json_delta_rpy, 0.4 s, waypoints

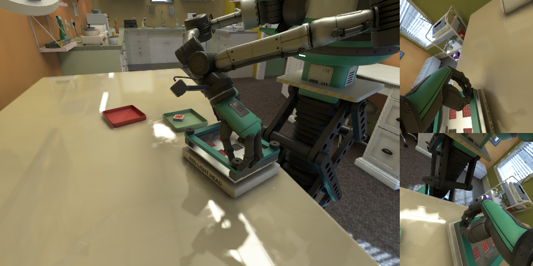R 352 -100 96, 1 1 -100, -75 66 0, 16, tips 15 32 123, 24 64 125, 6 62 125, -10 40 59, -21 40 54. L 481 92 93, 0 0 -100, 24 -97 0, 15, tips 8 -31 123, 23 -61 124, 6 -62 124, -10 -41 57, -22 -41 51. Base. Camera 780 372 380, -51 -72 -47, -82 58 1

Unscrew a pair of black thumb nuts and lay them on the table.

{"right": {"position": {"x": 1.4, "y": -1.6, "z": -0.5}, "rotation": {"roll": -1.0, "pitch": 0.2, "yaw": 49.2}, "grip": 0.01, "thumb": {"thumb_x": 2.0, "thumb_y": 21.0, "thumb_z": -7.0}, "index": {"index_x": -2.0, "index_y": -13.6, "index_z": -4.2}, "middle": {"middle_x": 0.0, "middle_y": -11.0, "middle_z": -4.5}, "ring": {"ring_x": 0.0, "ring_y": 1.0, "ring_z": -2.0}, "little": {"little_x": 0.0, "little_y": 1.0, "little_z": -2.0}}, "left": {"position": {"x": 3.4, "y": 4.1, "z": -1.1}, "rotation": {"roll": 0.7, "pitch": -0.6, "yaw": 37.9}, "grip": 0.00, "thumb": {"thumb_x": 13.2, "thumb_y": -24.9, "thumb_z": -8.1}, "index": {"index_x": -1.9, "index_y": 9.5, "index_z": -2.7}, "middle": {"middle_x": 0.1, "middle_y": 10.4, "middle_z": -3.2}, "ring": {"ring_x": -1.0, "ring_y": -1.4, "ring_z": -1.2}, "little": {"little_x": 0.1, "little_y": -0.8, "little_z": -0.8}}, "base": {"forward": 0.0, "left": -0.1, "turn_left": 0.0}}
